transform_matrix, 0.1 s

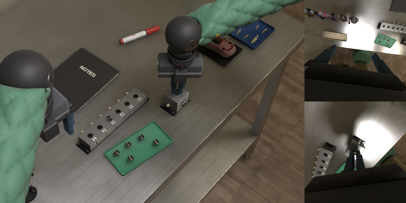R 686 -91 71, 0 0 -100, -68 -73 0, 8. L 646 345 306, 0 0 -100, 0 -100 0, 110. Camera 152 577 1147, 41 -44 -80, -70 -72 4
right matrix: 0.732 -0.681 -0.003 0.686 -0.681 -0.732 -0.003 -0.091 0.000 0.004 -1.000 0.071; gripper: 0.008
left matrix: 1.000 0.000 -0.002 0.646 0.000 -1.000 -0.001 0.345 -0.002 0.001 -1.000 0.306; gripper: 0.110

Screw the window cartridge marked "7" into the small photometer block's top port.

right matrix: 0.957 -0.289 -0.004 0.686 -0.289 -0.957 0.003 -0.091 -0.005 -0.002 -1.000 0.070; gripper: 0.009
left matrix: 1.000 0.000 -0.002 0.646 0.000 -1.000 -0.002 0.345 -0.002 0.002 -1.000 0.306
